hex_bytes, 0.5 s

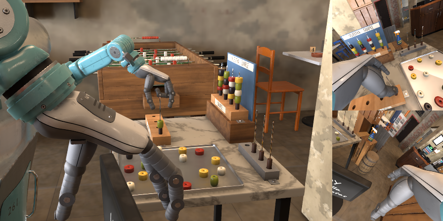R -56 216 319, 0 100 0, 100 0 9, 96, tips 15 -12 123, 21 106 124, 4 106 125. L -18 313 1025, 13 93 -35, -94 0 -33, 26, tips 15 -18 124, 15 -75 126, 6 -43 70. Base. Camera 447, 0 31 95, 100 1 0

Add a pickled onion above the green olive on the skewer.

800800800800800800000800800800800800800800800800B4279CAB4800800800B9B8008008008008008008057F980E800800800
